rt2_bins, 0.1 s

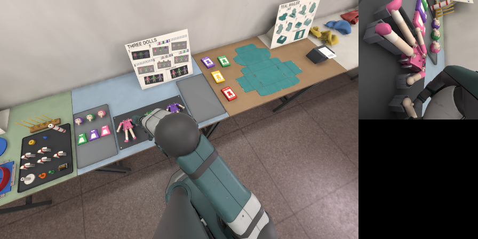R -7 632 843, 39 35 -85, -67 75 1, 10, tips 15 29 124, 15 64 126, 6 44 69. Base. Head 53 66. Camera -24 221 1601, 24 33 -91, 80 -60 0

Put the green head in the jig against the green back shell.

0 128 128 128 128 128 128 232 128 128 128 128 127 128 128 128 129 128 128 128 128 128
